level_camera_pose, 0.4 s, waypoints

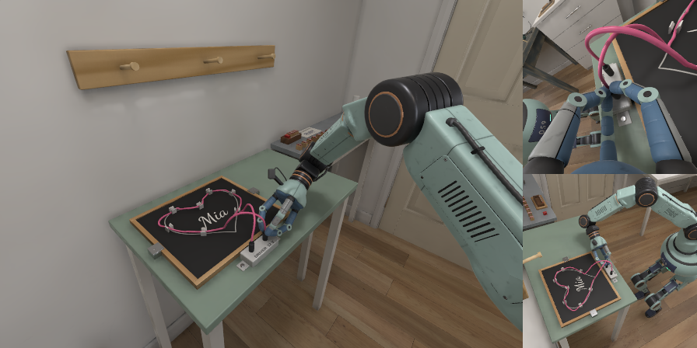R 33 442 479, -53 50 -69, -13 75 64, 3, tips 0 -7 148, 15 0 145, -7 -2 142. Base. Camera 1271, 2 50 87, 100 -3 0
R508611370447550431487575564003t500500500i500500500m500500500 B500500500

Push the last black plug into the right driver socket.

R508611370447550431487575565040t500534474i461487469m531488472
